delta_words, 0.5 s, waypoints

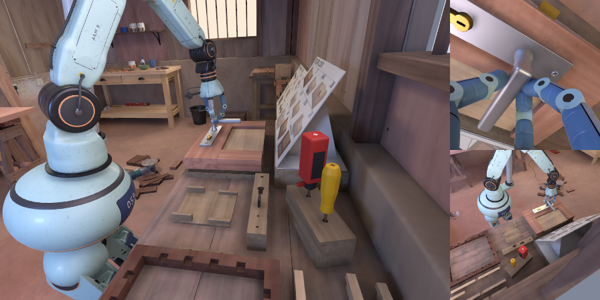R -47 290 938, 14 99 0, 17 -2 99, 11, tips 0 -28 146, 5 2 147, -5 2 147. Base. Camera 417, -2 42 91, 100 6 0

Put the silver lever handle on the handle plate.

R down 2 close 2t500499500i500501500m499501500
